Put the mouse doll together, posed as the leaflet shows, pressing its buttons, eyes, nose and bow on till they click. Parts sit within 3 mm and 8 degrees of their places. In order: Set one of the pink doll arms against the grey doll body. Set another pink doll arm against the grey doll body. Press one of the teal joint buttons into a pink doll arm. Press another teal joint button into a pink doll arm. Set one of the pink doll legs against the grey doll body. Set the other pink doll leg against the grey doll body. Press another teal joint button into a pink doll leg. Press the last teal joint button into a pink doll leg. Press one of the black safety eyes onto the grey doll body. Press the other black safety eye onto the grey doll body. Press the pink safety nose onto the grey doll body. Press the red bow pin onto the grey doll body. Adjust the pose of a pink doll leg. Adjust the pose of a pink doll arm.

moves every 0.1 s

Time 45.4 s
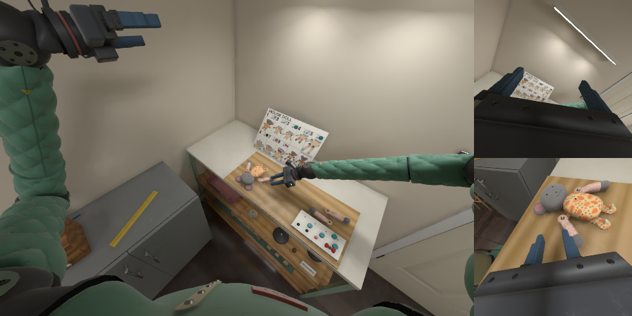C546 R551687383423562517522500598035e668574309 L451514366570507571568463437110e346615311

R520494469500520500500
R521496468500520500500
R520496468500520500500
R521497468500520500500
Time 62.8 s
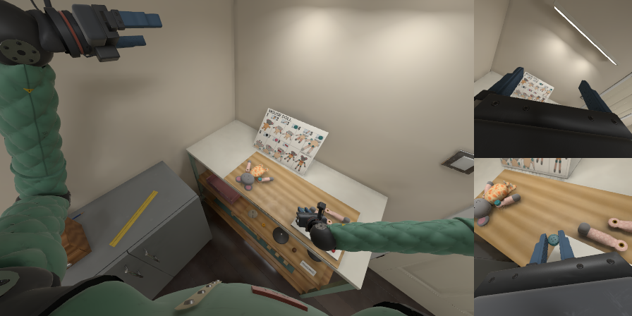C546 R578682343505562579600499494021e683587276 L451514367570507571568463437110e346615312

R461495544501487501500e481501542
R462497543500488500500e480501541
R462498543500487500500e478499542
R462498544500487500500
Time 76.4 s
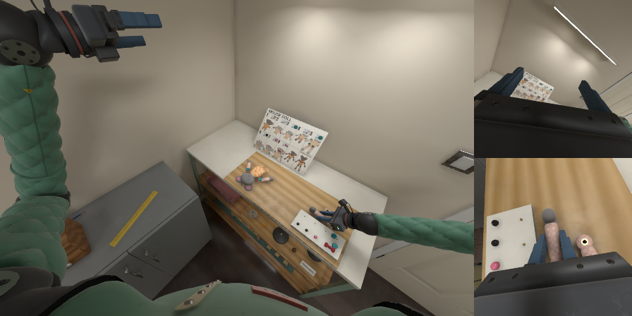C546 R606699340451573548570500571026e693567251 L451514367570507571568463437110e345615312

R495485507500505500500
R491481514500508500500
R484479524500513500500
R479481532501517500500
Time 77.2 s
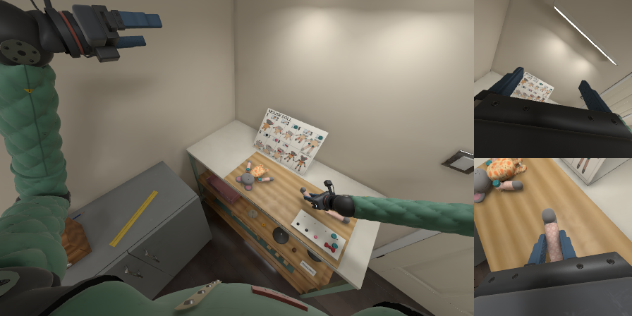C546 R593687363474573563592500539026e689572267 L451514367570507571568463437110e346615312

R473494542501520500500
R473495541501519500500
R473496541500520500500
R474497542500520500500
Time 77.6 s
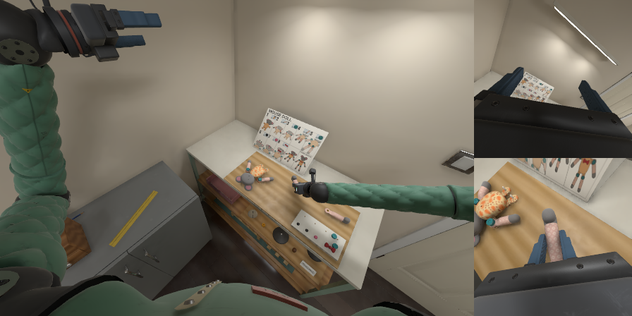C546 R582686381492572569599500511026e679581287 L451514366570507572568463437110e346614311

R474498541500520499500
R474499541500520499500
R474500541500520500500
R475500540500520500500e454519549
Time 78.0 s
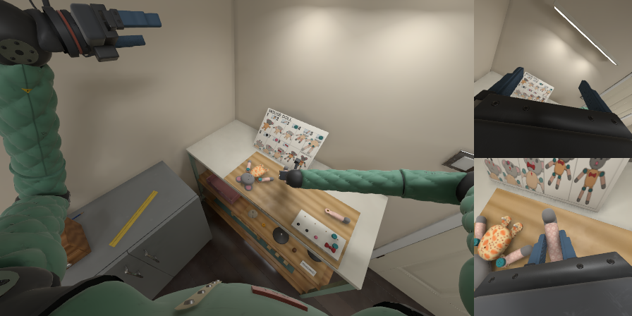C546 R572686398512573568598500482026e665590307 L451514366570507572568463437110e346614311

R475501539500520499500e451519547
R474501540501519499500e449519544
R474504539501519500500e446520541
R475504539500520500500
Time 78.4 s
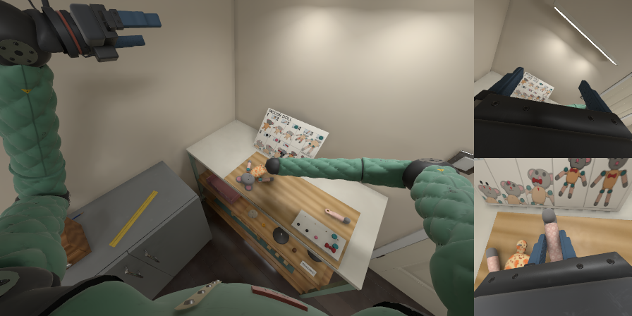C546 R561687415531572562589500455026e645597324 L451514366570507572568463437110e346614311

R478505535500518500500
R481505529500515500500
R487504520501511500500
R492502513501507500500
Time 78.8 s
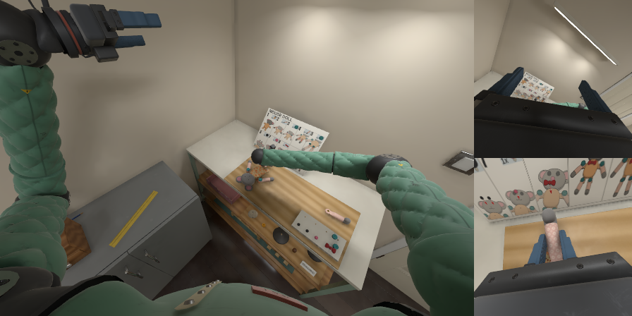C546 R553690428544572553577500436026e628603334 L451514366570507572568463437110e346614310

R497500505500503500500
R500499501500501500500
hold
hold
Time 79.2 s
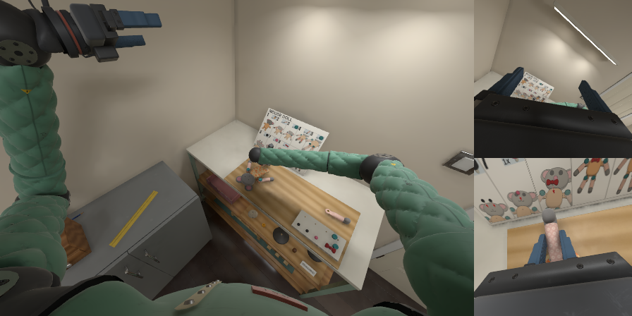C546 R552691430546572552575500434026e625604335 L451514365570507571568463437110e346614311

hold
hold
R502499499
R503499499
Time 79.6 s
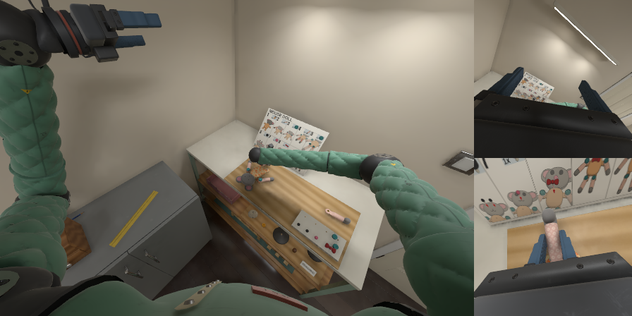C546 R552691430546572552575500434026e625604335 L451514366570507571568463437110e346614311

hold
hold
hold
hold
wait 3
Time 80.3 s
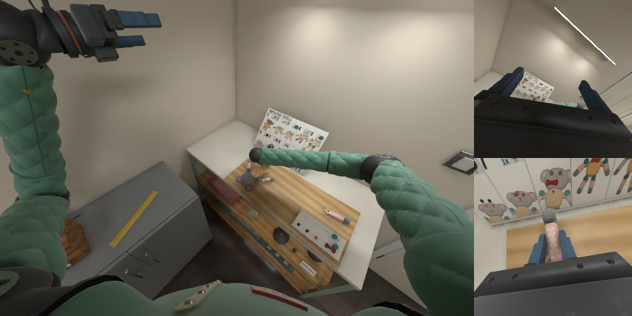C546 R553691430546572552575500434026e625604335 L451514366570507571568463437110e346614311

R499500504
R497502509
R496504511
R496505508
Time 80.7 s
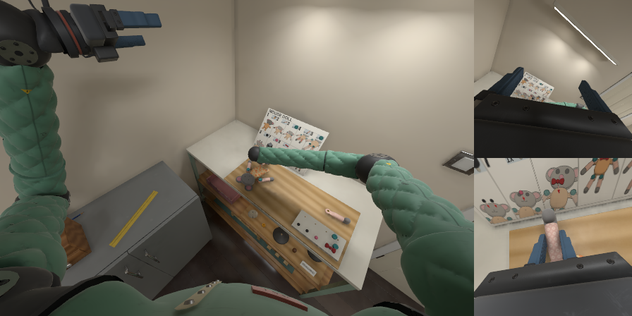C546 R551692434546572552575500434026e623605336 L451514366570507571568463437110e346614311

R498505504
R500505501
R502505499
R501506498
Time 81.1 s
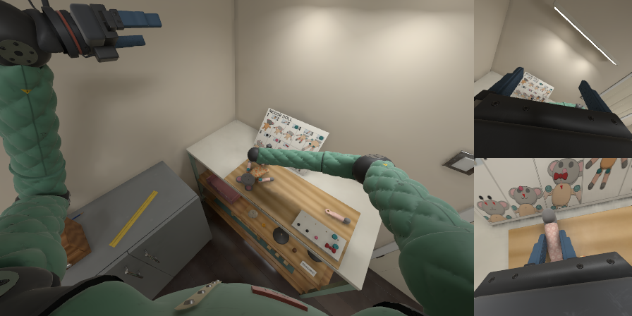C546 R551695434546572552575500434026e621606336 L451514366570507571568463437110e346614311

R500508499
R500508499
R500506499
R501502499
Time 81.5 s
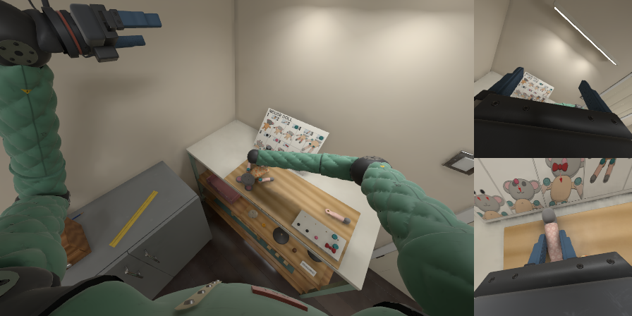C546 R551699434546572552575500434026e620608336 L451514366570507571568463437110e346614311

R501500499
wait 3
R501499499500500500515
hold
hold
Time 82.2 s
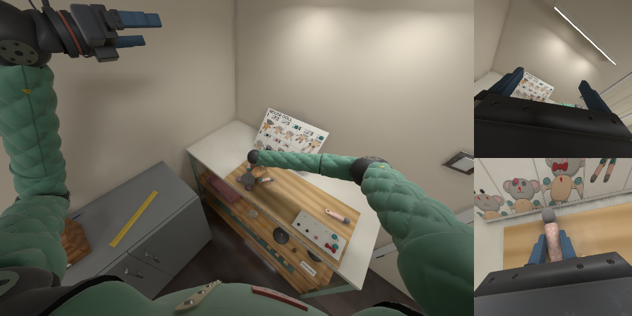C546 R551699434546572552575500434031e619608336 L451514366570507571568463437110e346614311

hold
hold
hold
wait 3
R500495499
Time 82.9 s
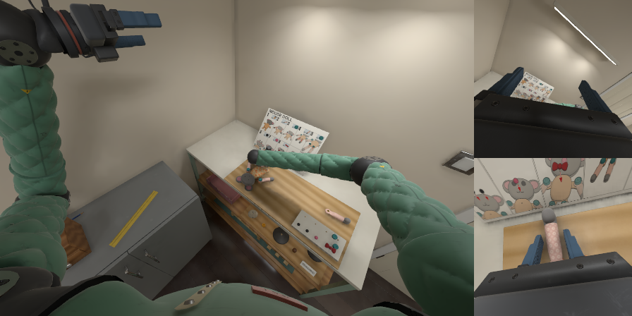C546 R551699434546572552575500434041e619608336 L451514366570507571568463437110e346614311

R501492499
R502486498500501501500
R504481495500503501500
R510476488499507501500e506491501
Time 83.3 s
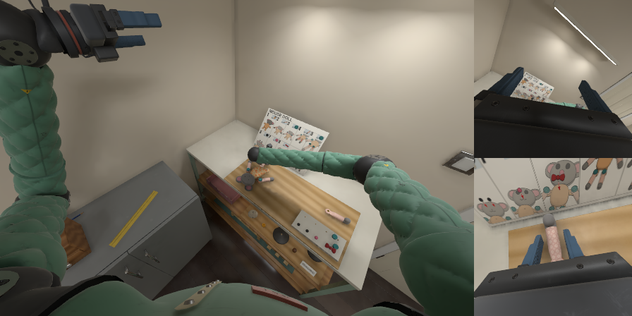C546 R552693433547572551573501432041e621606336 L451514366570507571568463437110e346614311

R518475479498511502504
R526477469497515503500
R533481461497518504500
R536486457497519504500
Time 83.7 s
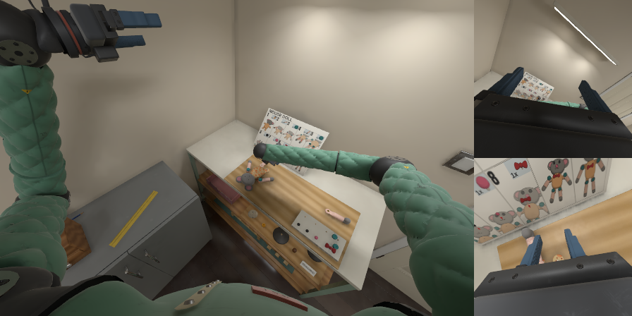C546 R563684420553576537556501417045e632603331 L451514366570507571568463437110e346614311

R537490455497519504500
R538493454497519504500
R537495455498519504500e527503476
R537497455498520504500e527502475
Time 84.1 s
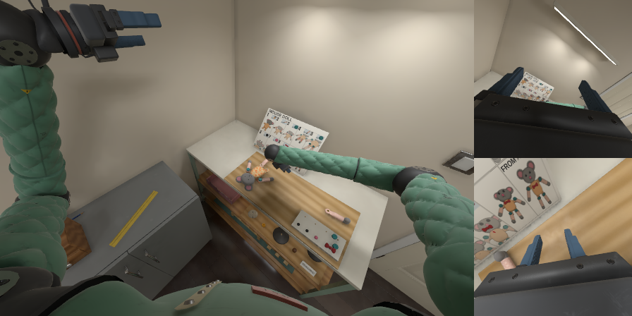C546 R578681402556581520532501405045e645604321 L451514366570507571568463437110e346614311

R537497454498520505500
R537500453498520505500
R537500453498520505500
R536502454499519505500
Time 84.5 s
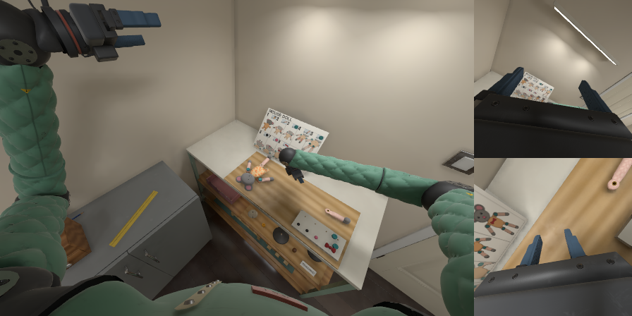C546 R593681383553585503505501400045e658604306 L451514366570507571568463437110e346614311

R537502454500519505500
R536503455500519504500
R536504455500520504500
R534505456500519505500e524491463
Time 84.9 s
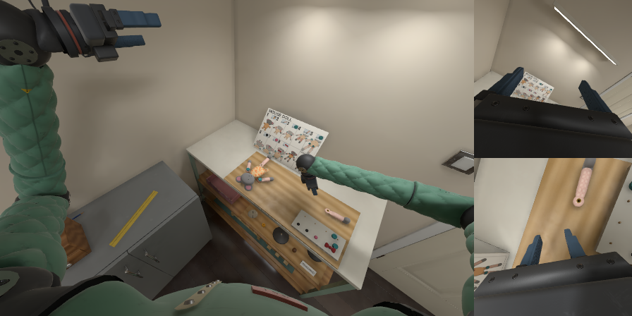C546 R607683365546588490477501403045e670603289 L451514366570507571568463437110e346614311

R535506456501519505500
R535507457501519505500
R533509457501519505500
R529509462502517504500
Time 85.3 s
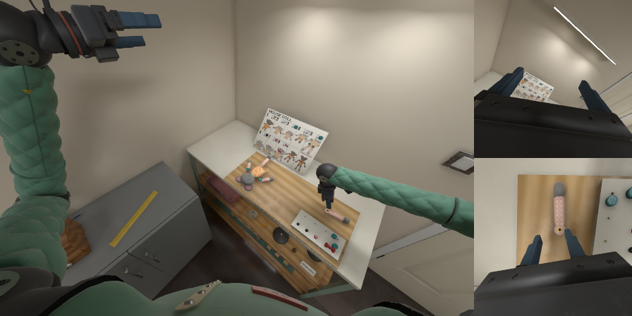C546 R621687347535592481452500413045e681597271 L451514366570507571568463437110e345615311

R526509467502515503500
R518507477501511502500
R511504486500507501500
R504501493500503501500
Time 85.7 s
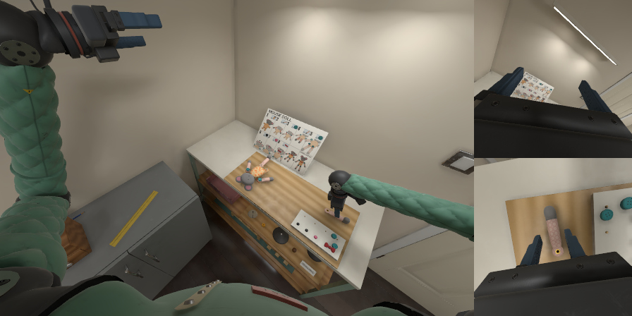C546 R628690339530593477440500420045e686593261 L451514367570507571568463437110e345615311

hold
hold
hold
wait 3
R498498499
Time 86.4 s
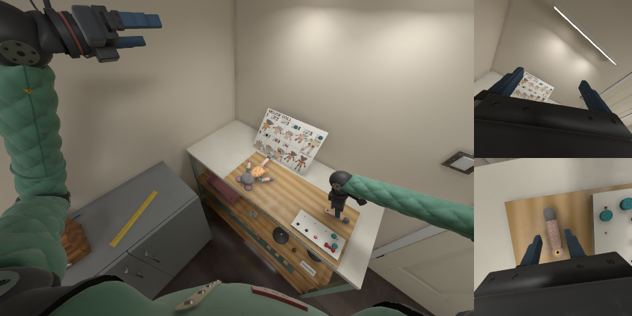C546 R628690339530593478440500420045e686592260 L451514366570507571568463437110e345615311

hold
hold
hold
R501504498
R503511497
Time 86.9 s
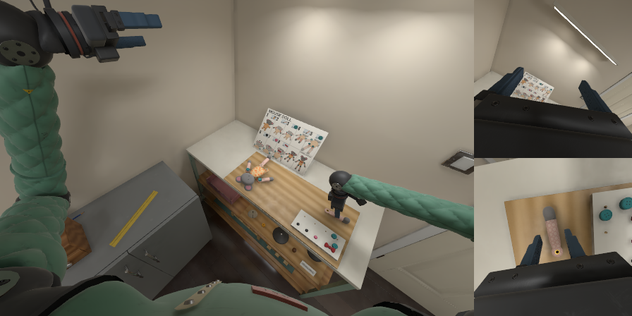C546 R628691339530593478440500420045e686592260 L451514367570507571568463437110e346615311

R503518497
R501521498
R499517499500501500500
R499509499
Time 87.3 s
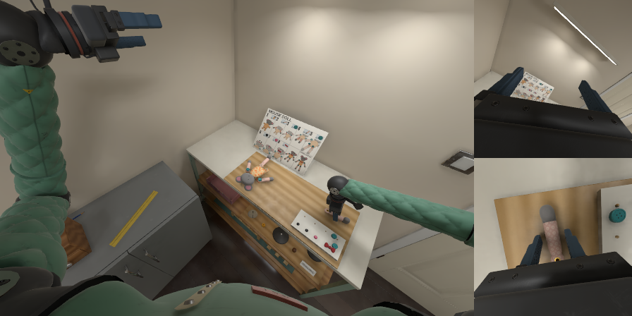C546 R629699338529593477439500420045e685596260 L451514367570507571568463437110e345615311

R500502499
hold
hold
R499499499500500499460
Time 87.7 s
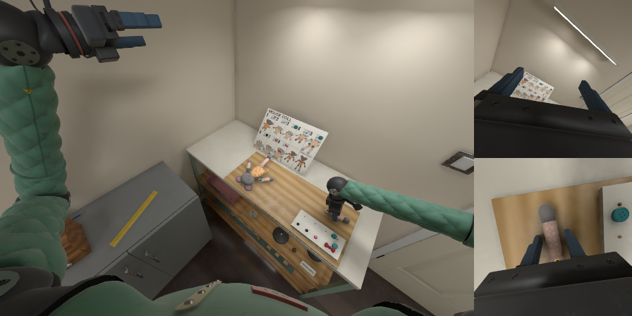C546 R629700338529593477439500421045e685596260 L451514366570507571568463437110e345615311

R499499499500500499460
R499499500500500500460
R500498500500500500472
hold
hold
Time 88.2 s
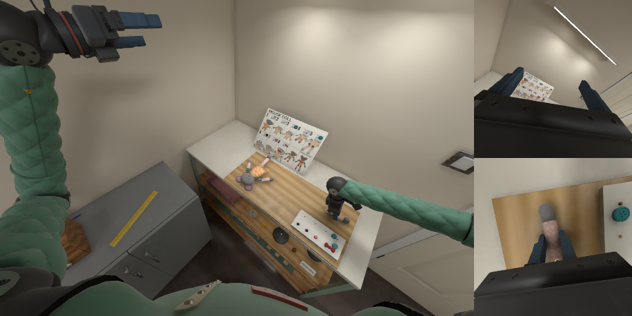C546 R629700338530593477439500421026e684596261 L451514366570507571568463437110e345615311

hold
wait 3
R499496499501499500500
R498492500
R494487506500496500500
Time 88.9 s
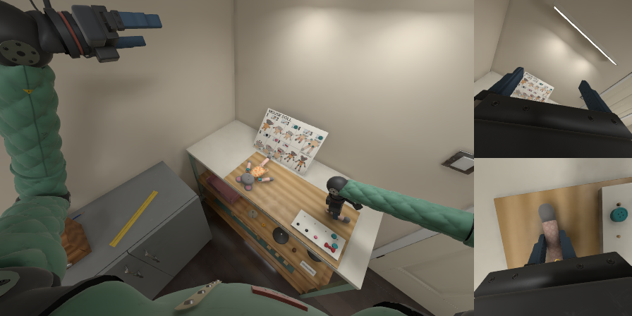C546 R629698338530593478440501420026e685596260 L451514367570507571568463437110e345615311

R487484514500493500500e495502517
R479484523500489500500
R472486531500485500500
R468490536500483500500
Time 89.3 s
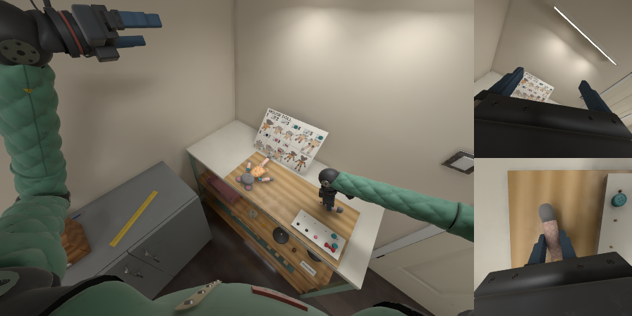C546 R620693349533593483455500411026e682597268 L451514367570507571568463437110e346615312

R465491540500482500500
R465493540500482499500
R466494539501483499500
R465496539501482500500
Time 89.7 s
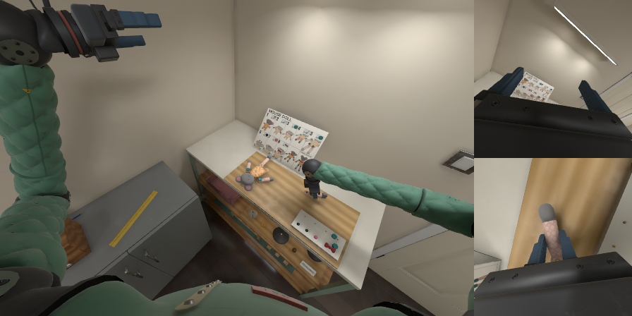C546 R606690366537593492480500402026e673604283 L451514366570507571568463437110e346615311

R464497540501482500500e473509541
R465497540501482500500
R464497541500482500500
R465498540500482500500
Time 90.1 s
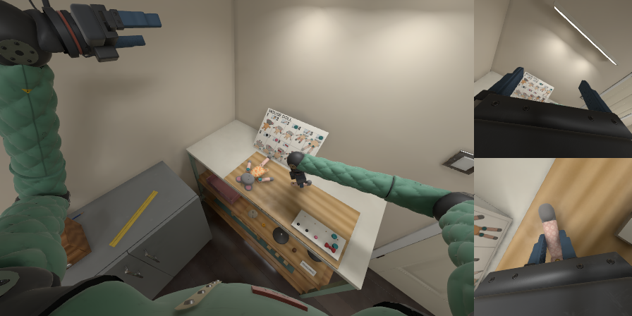C546 R591690384538593502506500400026e663607299 L451514366570507572568463437110e346614311

R465498541501482500500
R465500540501482500500
R465499539501483500500
R465500539501483500500
